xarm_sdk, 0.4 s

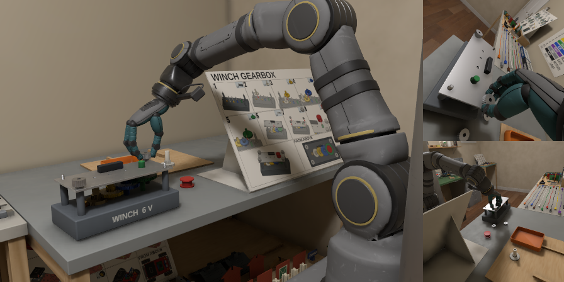R 511 95 103, 0 -1 -100, 32 95 -1, 15, tips 13 25 104, 20 53 105, 4 51 105. Base. Camera -160 508 290, 73 -65 -20, -67 -75 -1
arm.set_servo_cartesian([511.4, 94.9, 102.6, -179.5, 0.2, 161.2])
arm.set_gripper_position(153)
arm.move_thumb(12.6, 24.8, 104.0)
arm.move_index(20.0, 52.6, 105.0)
arm.move_middle(4.4, 51.4, 105.2)
base.move(0.0, 0.0, 0.0)

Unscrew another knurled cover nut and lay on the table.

arm.set_servo_cartesian([510.0, 95.4, 103.0, -179.9, 0.0, 147.1])
arm.set_gripper_position(171)
arm.move_thumb(12.3, 24.2, 103.3)
arm.move_index(20.2, 54.6, 105.1)
arm.move_middle(4.3, 53.4, 105.3)
